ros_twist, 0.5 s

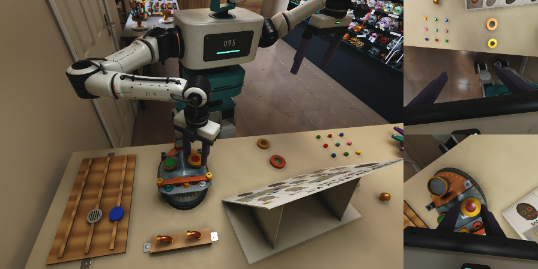R 420 -233 103, 0 0 -100, 79 61 0, 53. L 330 240 314, 0 0 -100, 0 -100 0, 128. Base. Camera 791 -383 610, -65 29 -70, 38 93 4

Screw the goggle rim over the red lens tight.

right_twist: {linear: {x: 0.000, y: -0.001, z: -0.001}, angular: {x: 0.00, y: -0.01, z: -1.21}}
right_gripper: {position: 0.043}
left_twist: {linear: {x: 0.000, y: 0.000, z: 0.000}, angular: {x: 0.00, y: 0.00, z: 0.00}}
left_gripper: {position: 0.128}
cmd_vel: {linear: {x: 0.000, y: 0.000}, angular: {z: 0.000}}
